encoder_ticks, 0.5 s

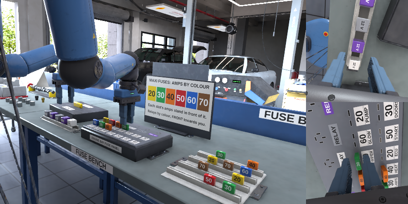R joints -28 10 91 0 -100 -64, 447 -18 949, 0 0 -100, -100 -4 0, 24. L joints 17 -8 117 0 -109 -106, 365 306 984, 0 0 -100, 100 3 0, 44. Torso joints 840. Base. Camera -115 -656 1176, 73 66 -18, 68 -73 5
1724,2157,3080,2046,907,1324,24,2247,1955,3380,2048,811,846,44,840,0,0,2048

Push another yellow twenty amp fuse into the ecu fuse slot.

1892,2120,3168,2045,856,1156,24,2248,1955,3379,2048,812,845,44,840,0,0,2048
